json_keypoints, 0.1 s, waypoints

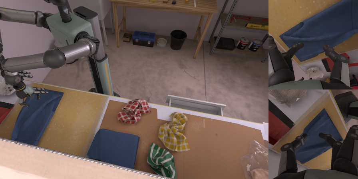R 533 -121 1021, -1 0 -100, -99 14 1, 32, tips 0 -26 145, 23 100 132, 0 23 146, -23 100 132. L 555 129 1032, 0 0 -100, 100 0 0, 54, tips 0 37 145, 23 -103 129, 0 -35 146, -23 -103 129. Base. Camera 612 1047 1979, -48 -38 -79, -63 78 1
{"right": {"points": [534.0, -121.1, 1141.3, 558.9, -125.0, 1021.1, 507.6, -117.6, 1021.5], "thumb": [0.0, -26.1, 144.6], "index": [23.0, 100.0, 131.5], "middle": [0.0, 23.5, 146.0], "ring": [-23.0, 99.9, 131.6]}, "left": {"points": [554.6, 128.4, 1152.4, 591.9, 128.6, 1032.4, 517.4, 128.6, 1032.4], "thumb": [0.0, 36.8, 145.0], "index": [23.0, -102.7, 129.1], "middle": [0.0, -35.4, 146.5], "ring": [-23.0, -102.8, 129.1]}, "base": [0.0, 0.0, 0.000]}

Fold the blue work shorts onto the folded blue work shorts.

{"right": {"points": [527.9, -120.0, 1137.2, 544.0, -123.7, 1017.1, 510.2, -116.7, 1017.3], "thumb": [0.0, -20.4, 143.5], "index": [23.0, 101.0, 130.1], "middle": [0.0, 15.6, 144.0], "ring": [-23.0, 100.9, 130.2]}, "left": {"points": [554.4, 127.6, 1152.4, 592.1, 128.5, 1032.5, 517.3, 128.7, 1032.3], "thumb": [0.0, 37.1, 145.0], "index": [23.0, -102.9, 128.8], "middle": [0.0, -35.7, 146.5], "ring": [-23.0, -102.8, 129.2]}, "base": [-0.2, 0.4, 0.000]}
